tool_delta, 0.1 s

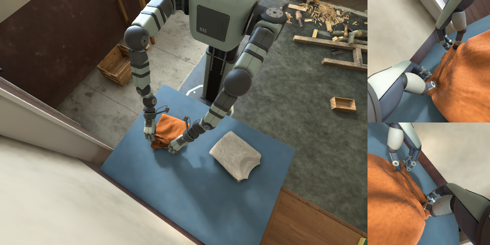R -200 891 276, 4 94 -33, -14 -32 -94, 1, tips 14 39 101, 17 52 106, 3 54 105, -10 48 102. L -96 890 220, -31 94 -10, 76 32 57, 2, tips 14 -35 103, 17 -51 105, 3 -50 105, -11 -45 103. Base. Camera 1748, -4 93 37, 100 5 0

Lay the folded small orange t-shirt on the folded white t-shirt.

R500498504494500500499t500506497i500488496m500496499r500500500 L500502503506500501498t501488495i500510496m500505498r500500500
